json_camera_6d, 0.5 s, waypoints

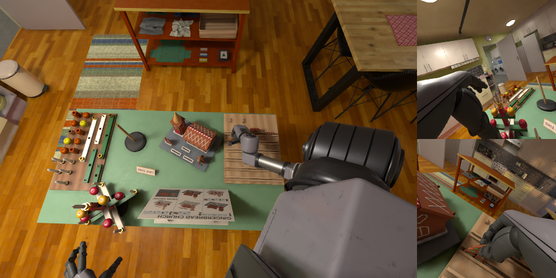R 143 -11 981, -14 36 92, 0 -93 36, 3, tips 15 36 126, 21 55 126, 5 54 126, -11 40 66, -27 38 60. L -324 346 517, -28 -17 95, 79 53 32, 96, tips 15 12 123, 26 -105 124, 5 -106 125, -16 -106 122, -40 -102 103. Base. Head -59 69. Camera 1001, 0 -36 -93
{"right": {"position": [0.143, -0.011, 0.981], "rotation": [-0.991, -0.048, -0.128, -0.001, -0.933, 0.360], "gripper": 0.003, "thumb": [0.015, 0.036, 0.126], "index": [0.021, 0.055, 0.126], "middle": [0.005, 0.054, 0.126], "ring": [-0.011, 0.040, 0.066], "little": [-0.027, 0.038, 0.060]}, "left": {"position": [-0.324, 0.346, 0.517], "rotation": [0.551, -0.835, 0.016, 0.787, 0.526, 0.323], "gripper": 0.096, "thumb": [0.015, 0.012, 0.123], "index": [0.026, -0.105, 0.124], "middle": [0.005, -0.106, 0.125], "ring": [-0.016, -0.106, 0.122], "little": [-0.040, -0.102, 0.103]}, "base": [0.000, 0.000, 0.000], "head": [-1.023, 1.202]}

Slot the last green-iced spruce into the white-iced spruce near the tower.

{"right": {"position": [0.140, -0.026, 0.948], "rotation": [-0.991, -0.032, -0.134, -0.018, -0.933, 0.360], "gripper": 0.000, "thumb": [0.016, 0.052, 0.120], "index": [0.020, 0.048, 0.123], "middle": [0.005, 0.046, 0.122], "ring": [-0.011, 0.040, 0.062], "little": [-0.027, 0.038, 0.056]}, "left": {"position": [-0.324, 0.346, 0.517], "rotation": [0.551, -0.835, 0.016, 0.787, 0.526, 0.323], "gripper": 0.096, "thumb": [0.015, 0.012, 0.123], "index": [0.026, -0.105, 0.124], "middle": [0.005, -0.106, 0.125], "ring": [-0.016, -0.106, 0.122], "little": [-0.040, -0.102, 0.103]}, "base": [0.000, 0.000, 0.000], "head": [-1.021, 1.201]}
